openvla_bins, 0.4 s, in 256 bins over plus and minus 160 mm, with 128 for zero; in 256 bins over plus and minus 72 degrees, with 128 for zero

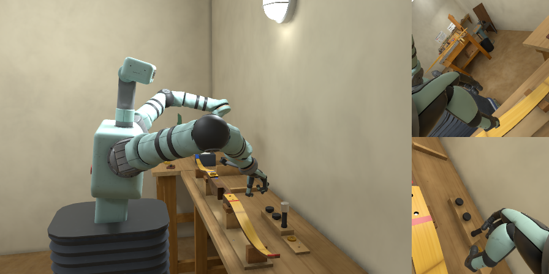R 177 203 1255, 1 98 18, 82 -11 56, 23, tips 14 15 91, 13 64 92, 5 37 62. L -14 28 1849, 2 98 19, 98 -5 17, 58, tips 13 -4 105, 17 -74 105, 3 -75 106. Base. Camera 583, -1 -98 -18

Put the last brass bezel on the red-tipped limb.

175 169 101 128 133 129 74 128 128 128 128 128 128 128 128 128 128 128 128 128 128 128 185 128 128 128 128 128 128 128 128 128 128 128 128
